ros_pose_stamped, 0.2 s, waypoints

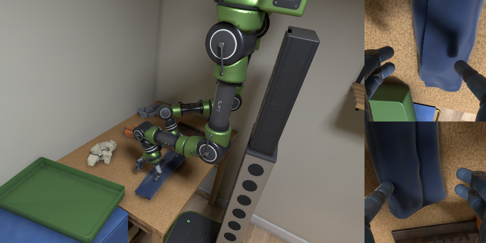R 329 -42 82, 9 -1 -100, 99 -14 9, 81, tips 0 -51 146, 12 47 147, -12 47 147. L 347 164 82, 15 -3 -99, -98 13 -15, 78, tips 0 47 146, 12 -48 147, -12 -48 147. Base. Camera -36 956 939, 25 -81 -52, -92 -37 13
right_pose: {position: {x: 0.3292, y: -0.0423, z: 0.0821}, orientation: {x: 0.755, y: 0.654, z: 0.032, w: 0.033}}
right_gripper: {position: 0.0812}
right_thumb: {thumb_x: 0.0000, thumb_y: -0.0512, thumb_z: 0.1460}
right_index: {index_x: 0.0115, index_y: 0.0474, index_z: 0.1467}
right_middle: {middle_x: -0.0115, middle_y: 0.0468, middle_z: 0.1467}
left_pose: {position: {x: 0.3467, y: 0.1642, z: 0.0818}, orientation: {x: -0.656, y: 0.751, z: -0.059, w: 0.048}}
left_gripper: {position: 0.0780}
left_thumb: {thumb_x: 0.0000, thumb_y: 0.0473, thumb_z: 0.1456}
left_index: {index_x: 0.0115, index_y: -0.0478, index_z: 0.1470}
left_middle: {middle_x: -0.0115, middle_y: -0.0478, middle_z: 0.1470}
base: {forward: 0.0000, left: 0.0000, turn_left: 0.000}

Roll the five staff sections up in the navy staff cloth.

right_pose: {position: {x: 0.3116, y: -0.0386, z: 0.0821}, orientation: {x: 0.754, y: 0.654, z: 0.038, w: 0.040}}
right_gripper: {position: 0.0747}
right_thumb: {thumb_x: 0.0000, thumb_y: -0.0474, thumb_z: 0.1460}
right_index: {index_x: 0.0115, index_y: 0.0437, index_z: 0.1467}
right_middle: {middle_x: -0.0115, middle_y: 0.0442, middle_z: 0.1467}
left_pose: {position: {x: 0.3378, y: 0.1649, z: 0.0818}, orientation: {x: -0.657, y: 0.751, z: -0.057, w: 0.044}}
left_gripper: {position: 0.0711}
left_thumb: {thumb_x: 0.0000, thumb_y: 0.0433, thumb_z: 0.1455}
left_index: {index_x: 0.0115, index_y: -0.0433, index_z: 0.1470}
left_middle: {middle_x: -0.0115, middle_y: -0.0437, middle_z: 0.1470}
base: {forward: 0.0001, left: 0.0001, turn_left: 0.000}
